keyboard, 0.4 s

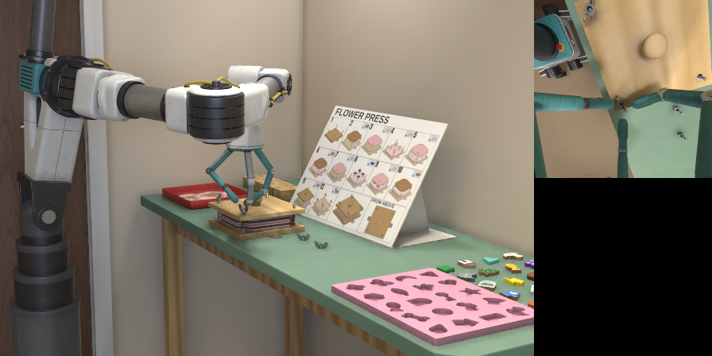R -49 457 1929, 0 100 0, 95 0 -32, 30, tips 0 -21 168, 19 10 167, -19 10 168. Base. Camera 518, 0 19 98, 100 0 0

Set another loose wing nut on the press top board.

> d73 r3 s36 q10 x1
